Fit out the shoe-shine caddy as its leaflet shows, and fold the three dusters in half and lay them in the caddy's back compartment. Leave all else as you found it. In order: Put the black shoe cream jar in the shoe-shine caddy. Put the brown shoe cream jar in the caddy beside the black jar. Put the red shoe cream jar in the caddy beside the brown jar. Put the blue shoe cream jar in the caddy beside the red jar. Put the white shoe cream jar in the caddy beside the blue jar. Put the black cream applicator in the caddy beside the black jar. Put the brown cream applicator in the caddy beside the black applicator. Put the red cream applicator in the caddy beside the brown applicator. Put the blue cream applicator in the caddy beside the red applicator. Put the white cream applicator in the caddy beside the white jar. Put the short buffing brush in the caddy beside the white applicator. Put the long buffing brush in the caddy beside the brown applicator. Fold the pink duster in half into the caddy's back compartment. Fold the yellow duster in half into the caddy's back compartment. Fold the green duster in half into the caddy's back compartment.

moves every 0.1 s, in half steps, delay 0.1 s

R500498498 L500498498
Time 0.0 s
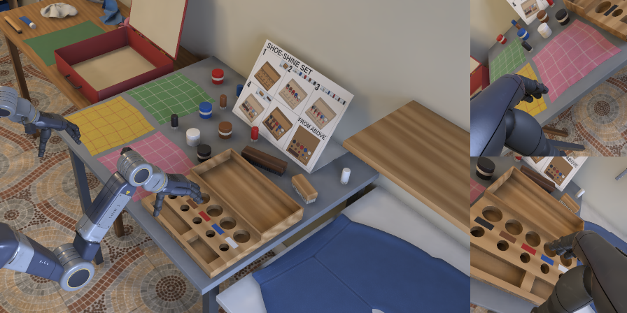C542 R470781511500600500582500558096t515488623i521606624m504606625r487607622l472604602e409783458 L378781567500600501418500442096t515512623i521394624m504394625r487393622l472396602e295774570

R499498494
R499498490
R498500480 L498500498
R497498468500502500500
R497498456
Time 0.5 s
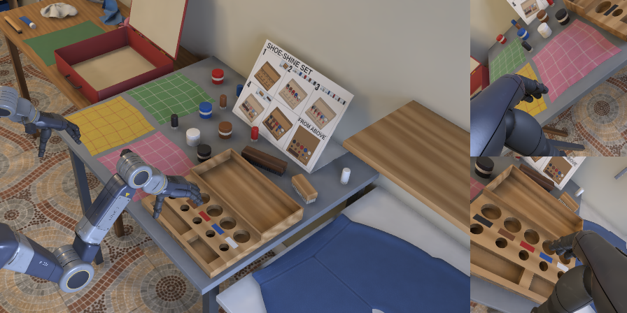C542 R470781508500600500582500558096t515488623i521606624m504606625r487607622l472604602e409784457 L378781568500600500418500442096t515512623i521394624m504394625r487393622l472396602e295774570

R498498446500502500500
R499498432500504500500
R496496422500504500500
R497496416500504500500
R497496414500504500500
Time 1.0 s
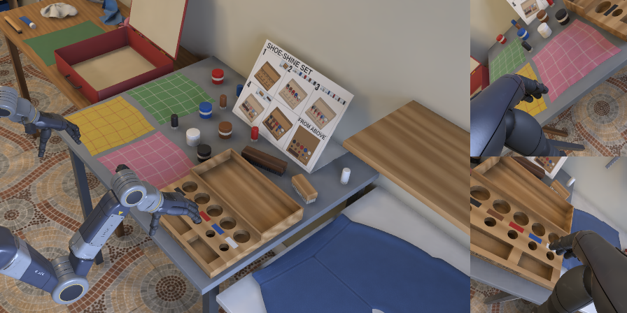C542 R469780491500600500583500555096t515488623i521606624m504606625r487607622l472604602e407787451 L378781567500600500418500442096t515512623i521394624m504394625r487393622l472396602e294774570

R497496414500504502500
R497496414500504500500
R497498412500504500500
R497496412
R497496414498504500500
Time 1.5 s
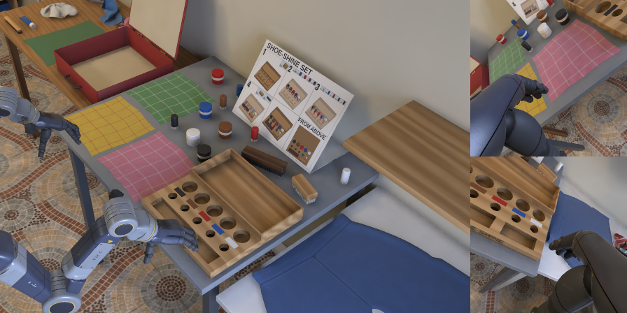C542 R469779470501600500585499552096t515488623i521606624m504606625r487607622l472604602e405790444 L378781567500600500418500442096t515512623i521394624m504394625r487393622l472396602e295774570

R497496414
R497496414500504502500
R497496414500504502500
R497496414500504500500
R497496412500504500500
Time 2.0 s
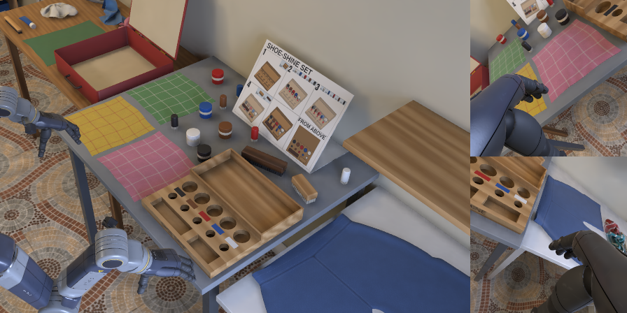C542 R468778444500600500587500549096t515488623i521606624m504606625r487607622l472604602e407790437 L378781567500600500418500442096t515512623i521394624m504394625r487393622l472396602e295774570

R495496412500504500500e510496461
R495496414500504500500e503498437
R497496414500504500500e498498426
R497498416500504500500e497494430
R496496424500504500500e496494442
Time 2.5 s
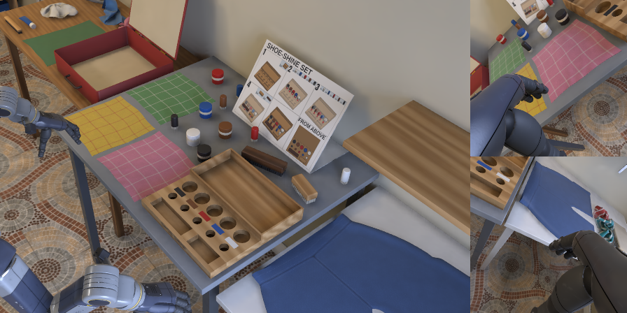C542 R468778421500600500589500546096t515488623i521606624m504606625r487607622l472604602e408790424 L378781567500600500418500442096t515512623i521394624m504394625r487393622l472396602e295774570

R497496432500504500500e497492454
R498498444e498492466
R498498458498502500500e497494474
R497498470
R498498480500502500500
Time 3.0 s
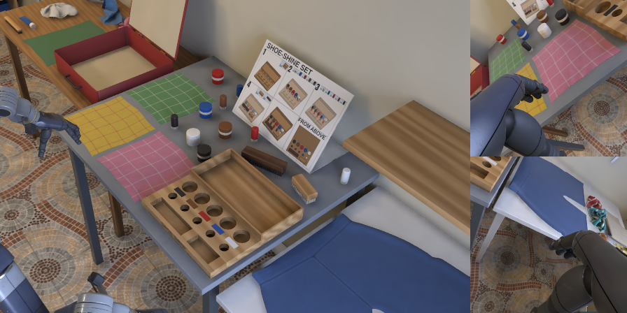C542 R467777405500600500590500543096t515488623i521606624m504606625r487607622l472604602e407788412 L378781567500600500418500442096t515512623i521394624m504394625r487393622l472396602e295774570

R497498488
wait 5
R498498500
hold
hold
hold
R496492498 L498492498
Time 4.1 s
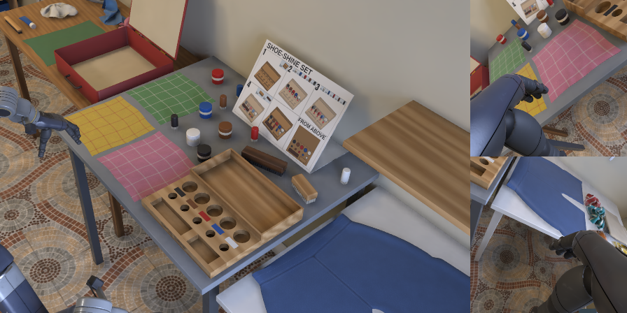C542 R467777404499600500590500543096t515488623i521606624m504606625r487607622l472604602e407787411 L378781567500600500418500442096t515512623i521394624m504394625r487393622l472396602e295774570

R496478498e497482494 L498478498e502480502
R498464500e496464496 L498464500e500464500
R498454500e498456500 L498454500e500456500
R498454498e500456500 L496454500e502456502
R498460498e496460502 L498460500e498460498
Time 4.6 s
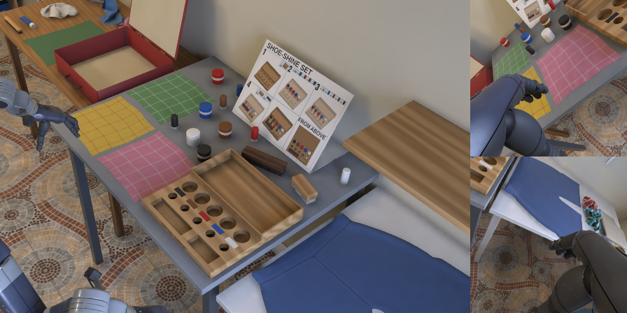C542 R467770404500600500590500543096t515488623i521606624m504606625r487607622l472604602e407781410 L378774567500600500418500442096t515512623i521394624m504394625r487393622l472396602e295768571

R498476500e494474503 L498476500e496472496
hold
hold
hold
hold
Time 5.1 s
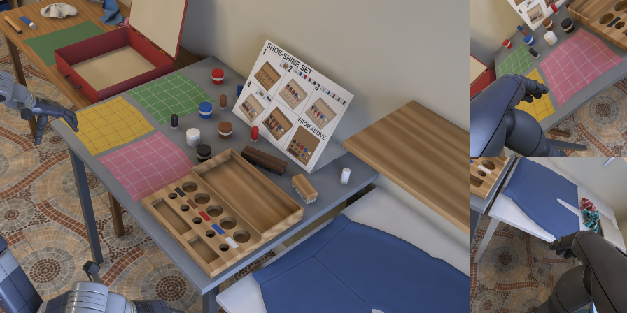C542 R467765404499600500590500543096t515488623i521606624m504606625r487607622l472604602e407775410 L378769567500600500418500442096t515512623i521394624m504394625r487393622l472396602e294762570

hold
B501500500
B506500500
B513501500
B521502500
B528502500
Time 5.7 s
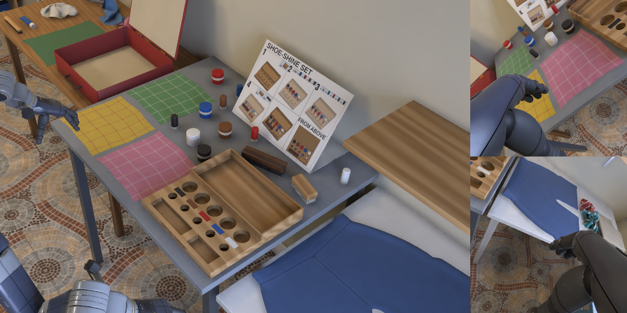C542 R469764405500600500590500543096t515488623i521606624m504606625r487607622l472604602e409775412 L379768568500600501418500442096t515512623i521394624m504394625r487393622l472396602e297762572

B535502499
B540503499
B546503500
B550504500
B554504499
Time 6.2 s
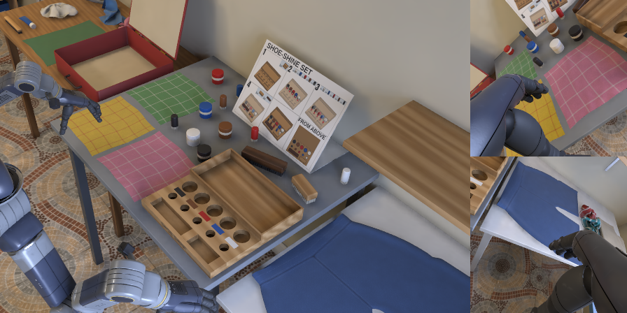C542 R484765417500600500590500543096t515488623i521606624m504606625r487607622l472604602e424775424 L395768581500600501418500442096t515512623i521394624m504394625r487393622l472396602e312762585

B557504499
B560504500
B561504500
B561504499
B560504499
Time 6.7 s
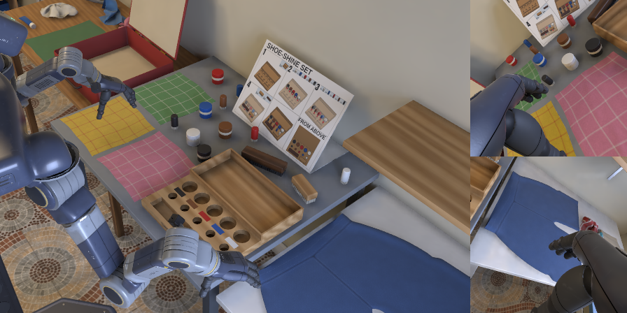C542 R506765435500600500591500542096t515488623i521606624m504606625r487607622l472604602e448775444 L417768599500600501418500442096t515512623i521394624m504394625r487393622l472396602e337762605

B559504499
B557504500
B553504500
B549504499
B544503499
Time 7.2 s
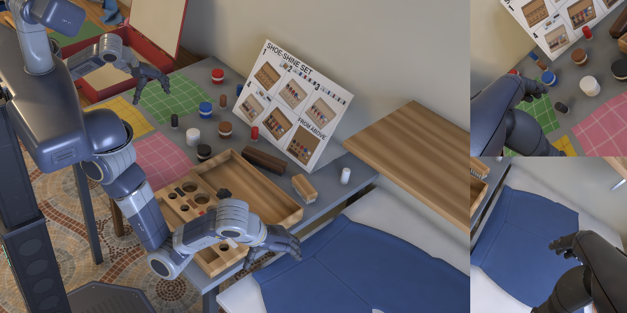C542 R533765457499600500591501542096t515488623i521606624m504606625r487607622l472604602e473775463 L445769621500600500418500443096t515512623i521394624m504394625r487393622l472396602e361762625

B539503500
R496498496 B533502500
B527502500
B519501500
B512501500
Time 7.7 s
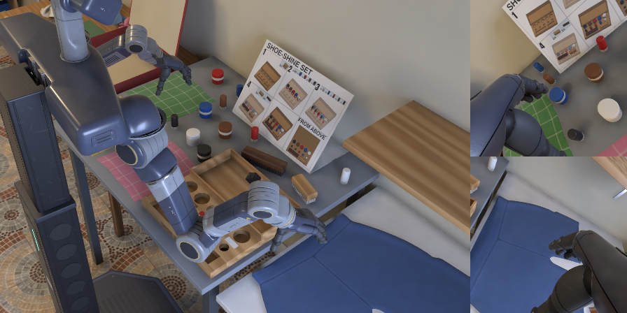C542 R549765469499600500591501542096t515488623i521606624m504606625r487607622l472604602e488775476 L461769634500600500418500443096t515512623i521394624m504394625r487393622l472396602e377762637

hold
hold
hold
hold
hold
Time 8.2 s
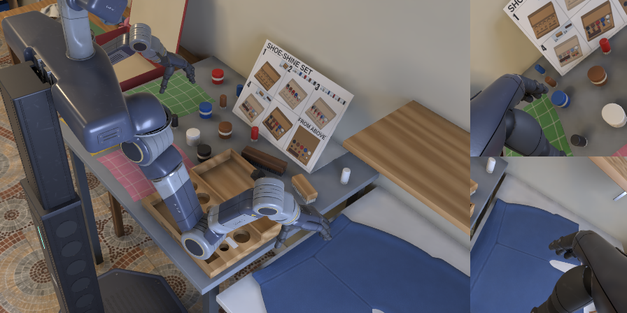C542 R551764471500600500591500542096t515488623i521606624m504606625r487607622l472604602e491775478 L463768635500600501418500443096t515512623i521394624m504394625r487393622l472396602e380762639

hold
hold
hold
hold
hold
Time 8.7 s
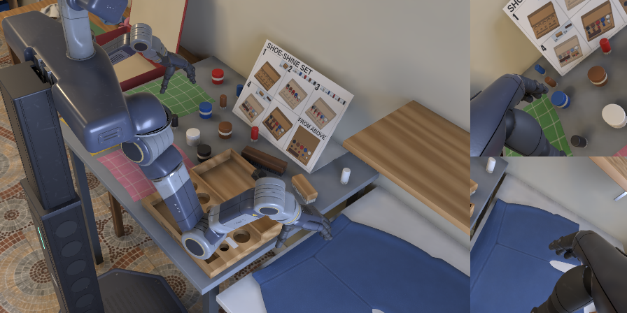C542 R551765471499600500591501542096t515488623i521606624m504606625r487607622l472604602e491775478 L463769635500600500418500443096t515512623i521394624m504394625r487393622l472396602e380762639

Li501500500r500508501l500501501
Li502500500m501500500r500538496l502520507
Li502500500m502500500r502563471l505552498
Lr502554450l507563471
Lr502527451l505542452
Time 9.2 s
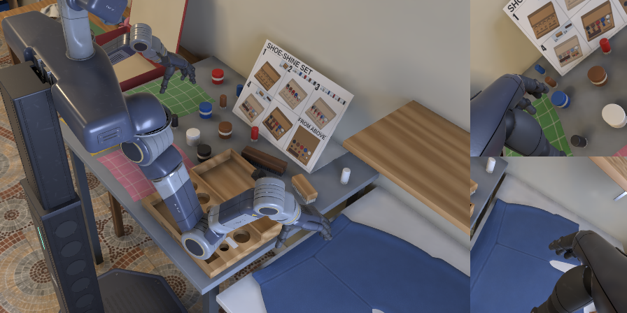C542 R551765471500600500591500542096t515488623i521606624m504606625r487607622l472604602e491775478 L463768635500600500418500443096t515512623i522395624m505394625r487419621l473408607e380762639

Lr501505473l502513461
Ll500499482
Lr501500498l500499496
L500500498t500492501i501511501m500508500r500499498l501500498
L501502494500502500500t500488501i501515501m500512500
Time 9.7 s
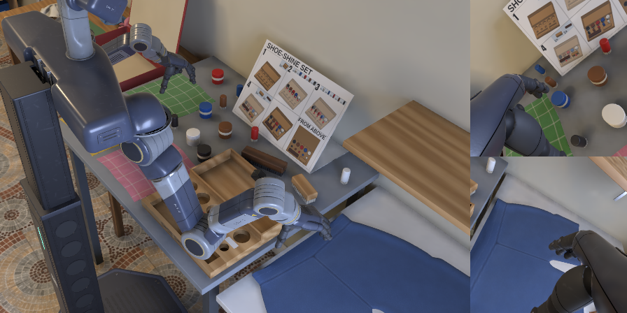C542 R551765471499600500591500542096t515488623i521606624m504606625r487607622l472604602e491775478 L463768635500600501418500443096t515512623i523394624m506394625r490460568l478461561e380762639

L507506487500504500500t500488501i500513500m500512500
L512508479500508500500t500493500i500504500m500511500
L517512468500510500500t500494500i500503500m500505500
L524518459500514500500t500498500m501500500
L529522451500518500500t500493501i500505500m500502500r500500499l500500499
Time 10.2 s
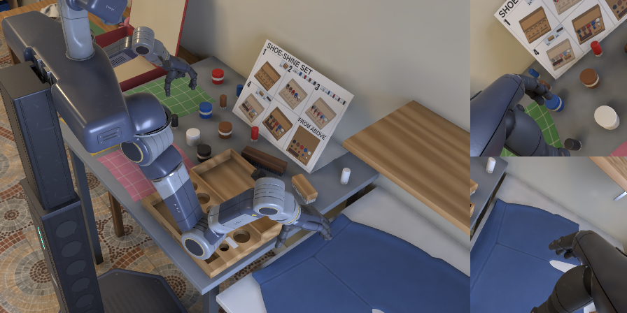C542 R551764471500600500591500542096t515488623i521606624m504606625r487607622l472604602e491775478 L466770631499600501415500447073t515498624i524410625m506410625r490460566l479461560e382762639

L534524444500520498500t500499500i500501500m500501500r500501500l499500500e528506499
L540526437500520498500t500494500i500502500m500504500r500500499l500500499e534506500
L541528435500522498500t500501500i500498500m500501500r500500501l500500501e540506498
L541530433498524500500l501500500e544508495
L539530435498524500500e544506495
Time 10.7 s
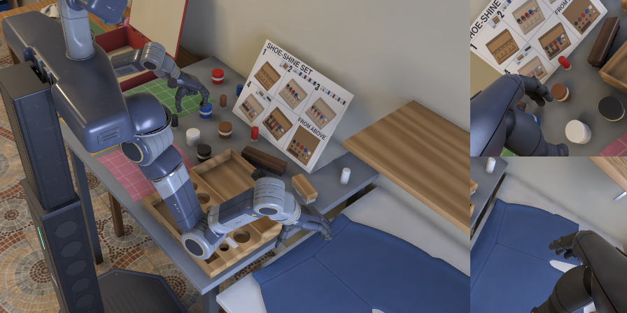C542 R551764471500600500591500542096t515488623i521606624m504606625r487607622l472604602e491775478 L477778615500600501407500464065t515492625i524413625m506412625r490460565l478461559e391764639

L536532440500520498500e535506492
L531538450500516498500
L520544464500512498500
L508550481
L501548494500502498500
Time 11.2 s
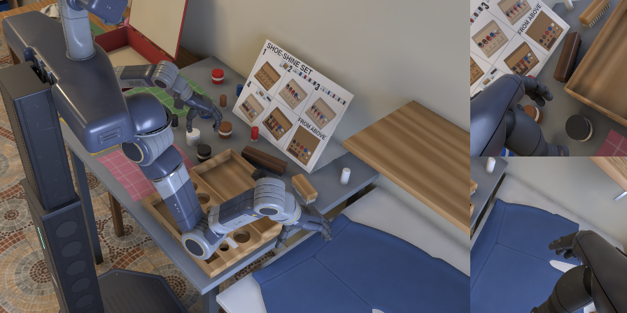C542 R551765471499600500591500542096t515488623i521606624m504606625r487607622l472604602e491775478 L486788601500600500402500481068t515495625i524411625m506412625r490460566l479461559e400767636

L498540500
L498528502
L498520500
L498510500
hold
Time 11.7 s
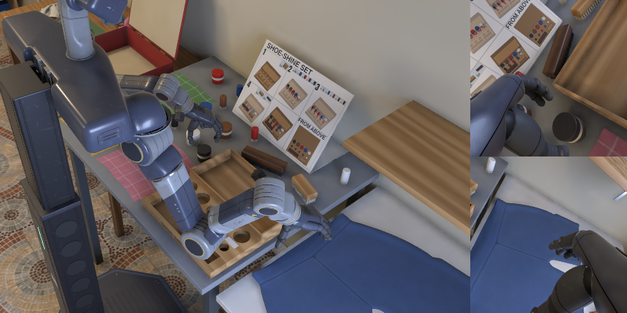C542 R551765471499600500591500542096t515488623i521606624m504606625r487607622l472604602e491775478 L487798600500600500402500482068t515495625i524411625m506412625r490460566l479461559e395770633

hold
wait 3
L494498501
hold
hold
hold
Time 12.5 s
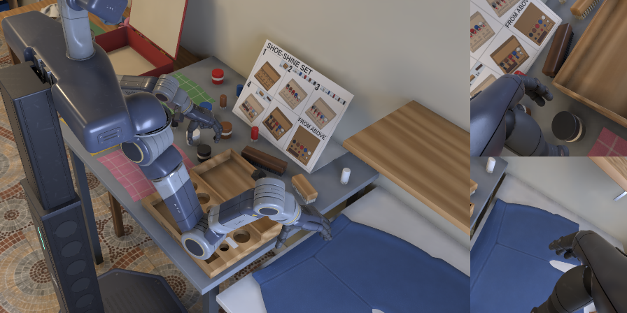C542 R551765471499600500591500542096t515488623i521606624m504606625r487607622l472604602e491775478 L486798600500600500402500482068t515495625i524411625m506412625r490460566l479461559e394770632

L498504498
L498508498
L498514500
L498522500
L500530500498500500500e494500501
L500534500e494500501
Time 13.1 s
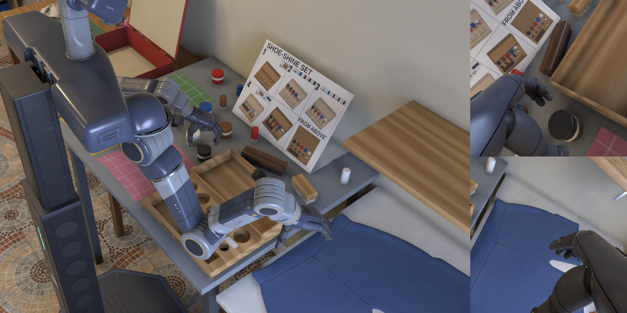C542 R551765471499600500591500542096t515488623i521606624m504606625r487607622l472604602e491775478 L486801600500600500402500482068t515495625i524411625m506412625r490460566l479461559e393771631

L500532502e491504495
L498526500
L498518500
L498510498
hold
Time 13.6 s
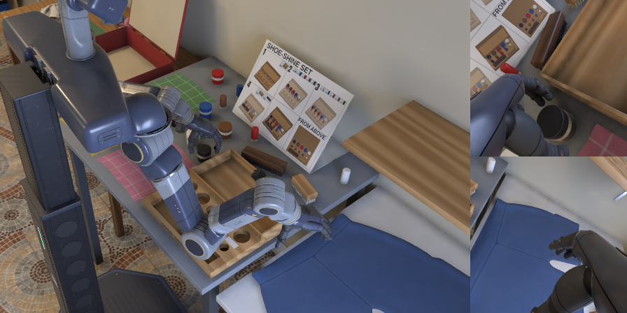C542 R551765471499600500591500542096t515488623i521606624m504606625r487607622l472604602e491775478 L487809600500600500402500482068t515495625i524411625m506412625r490460566l479461559e391772631

L498500500
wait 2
Lt500498500i500504500m500504500
Lt500497500i500505500m500505500
Li500505500m500505500
Lt500497500i500505500m500505500
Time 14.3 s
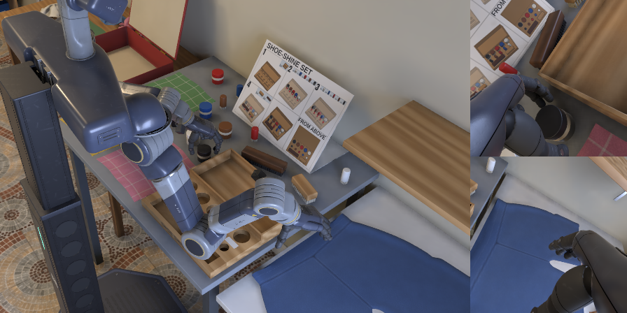C542 R551765471499600500591500542096t515488623i521606624m504606625r487607622l472604602e491775478 L487810600500600499402500482063t515493625i524415625m506416625r490460566l479461559e391772630

Li500505500m500505500
Lt500497500i500505500m500505500
Lt500497500i500505500m500505500
Lt500497500i500505500m500505500
Lt500497500i500505500m500505500
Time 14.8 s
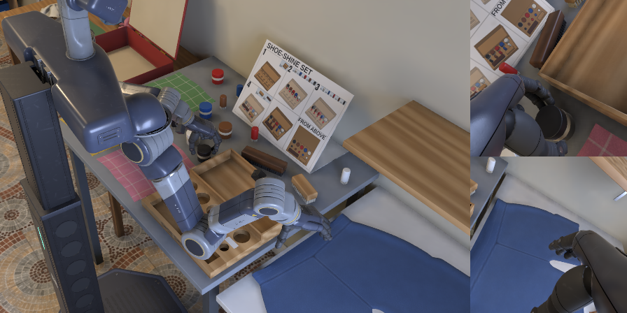C542 R551765471499600500591500542096t515488623i521606624m504606625r487607622l472604602e491775478 L487810600500600499402500482053t515490625i524422625m506422625r490460566l479461559e391772630

Lt500496500i500505500m500501500
Lt500495500i500505500m500499500
Lt500495500i500505500
Lt500499500i500501500m500501500
Lt500494499i499503499m500504499r500500499
Lt501488498i499506498m500507498r500500497l500500498
Lt501485497i499508498m500507498
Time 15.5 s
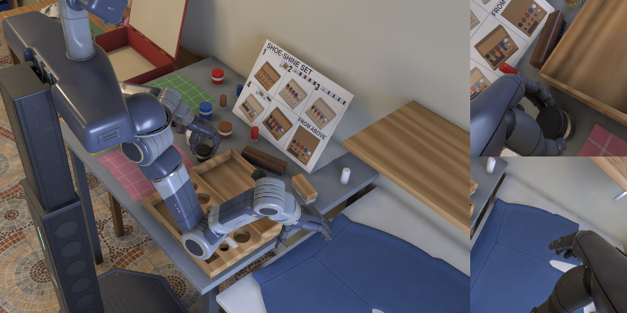C542 R551765471499600500591500542096t515488623i521606624m504606625r487607622l472604602e491775478 L487810600500600499402500482043t515484625i524427625m506426625r490460566l479461559e391772630

Lr500500497l501500497
Lt501485498i499509499m500508499r500500497
Lr500500497l501499497
Lr500500497
Lt501487498i499508498m500506498r500500497l500500498
Lt501489499i499506499m500505499l500500498
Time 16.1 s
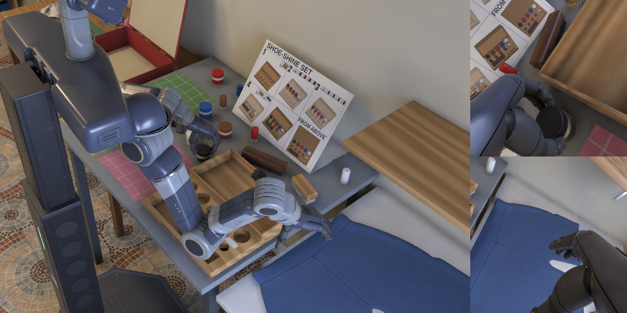C542 R551765471499600500591500542096t515488623i521606624m504606625r487607622l472604602e491775478 L487810600500600500402500482041t515484624i524428626m506427626r490460561l479460555e391772630

Lr500499497l500500498
Ll500499498
L496494500
L498490500
L498480500m500505498r499499499l500499499
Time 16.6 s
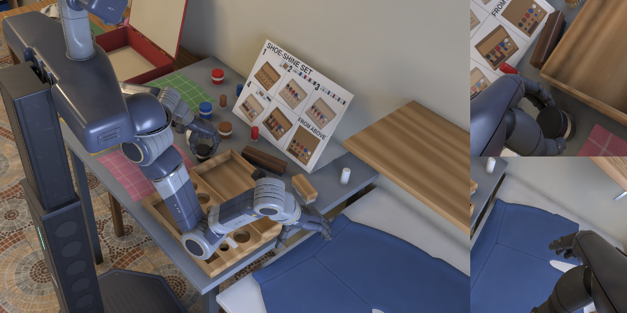C542 R551765471499600500591500542096t515488623i521606624m504606625r487607622l472604602e491775478 L487809600500600500402500482042t515484625i524428626m506427626r490459557l479459552e391772630

L498468500500502500500
L498456500
L498448498t500487498i499507499r500498499
L495442494500502500500t501486497i499508498m500506498
L495442487500504500500t501484497m500507498
